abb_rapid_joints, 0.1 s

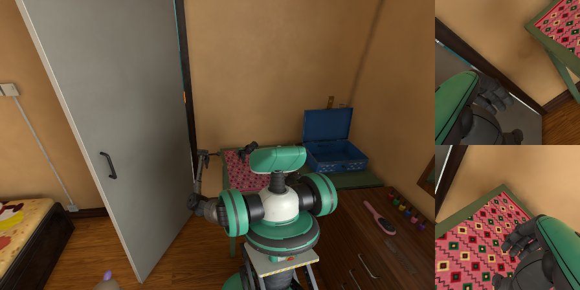R joints 68 11 -39 76 19 -77 29, 704 -65 100, 8 0 -100, 99 9 8, 35, tips 15 22 124, 21 72 125, 4 72 125, -12 72 122, -28 75 109. L joints 65 24 -29 75 35 -72 9, 719 194 98, 8 -3 -100, -98 20 -8, 35, tips 15 -22 124, 21 -72 126, 4 -72 125, -12 -72 122, -27 -75 109. Torso joints 159. Base. Camera -528 398 1080, 82 -19 -54, -24 -97 -3
T_ROB_R: MoveAbsJ [67.6,11.2,-38.7,76.1,19.3,-77.4,29.3], vmax, fine, tool0;
T_ROB_R: g_MoveTo 34.5;
T_ROB_R: Set_thumb [15.0,22.3,124.5];
T_ROB_R: Set_index [21.0,71.8,125.5];
T_ROB_R: Set_middle [4.1,71.7,125.4];
T_ROB_R: Set_ring [-12.4,72.3,121.7];
T_ROB_R: Set_little [-27.5,74.6,109.2];
T_ROB_L: MoveAbsJ [65.1,23.7,-29.0,74.8,34.7,-71.8,9.0], vmax, fine, tool0;
T_ROB_L: g_MoveTo 35.0;
T_ROB_L: Set_thumb [15.2,-21.9,124.3];
T_ROB_L: Set_index [21.1,-72.1,125.6];
T_ROB_L: Set_middle [4.1,-71.7,125.4];
T_ROB_L: Set_ring [-12.3,-72.1,121.6];
T_ROB_L: Set_little [-27.4,-74.6,109.4];
Set_torso [158.8];
Set_base [0.0,0.0,0.0];

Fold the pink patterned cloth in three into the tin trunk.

T_ROB_R: MoveAbsJ [67.5,11.2,-38.7,76.1,19.2,-77.4,29.4], vmax, fine, tool0;
T_ROB_R: g_MoveTo 34.6;
T_ROB_R: Set_thumb [15.1,22.0,124.5];
T_ROB_R: Set_index [20.9,71.7,125.7];
T_ROB_R: Set_little [-27.3,74.8,109.5];
T_ROB_L: MoveAbsJ [65.0,23.8,-29.0,74.9,34.7,-71.8,9.0], vmax, fine, tool0;
T_ROB_L: g_MoveTo 35.1;
T_ROB_L: Set_thumb [15.3,-21.3,124.3];
T_ROB_L: Set_index [21.0,-72.3,125.5];
T_ROB_L: Set_ring [-12.3,-72.0,121.6];
T_ROB_L: Set_little [-27.4,-74.7,109.4];
Set_base [33.0,-22.5,-0.8];
